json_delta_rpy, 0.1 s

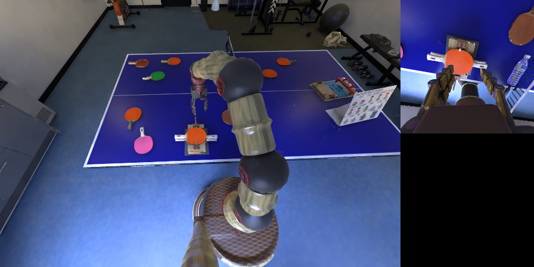R 630 162 326, -13 -3 -99, 24 -97 0, 68. Base. Head -3 60. Camera 46 191 1038, 49 -3 -87, -5 -100 0

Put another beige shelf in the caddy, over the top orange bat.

{"arm": {"position": {"x": 6.4, "y": -12.4, "z": 0.2}, "rotation": {"roll": -0.2, "pitch": 0.2, "yaw": -6.3}}}
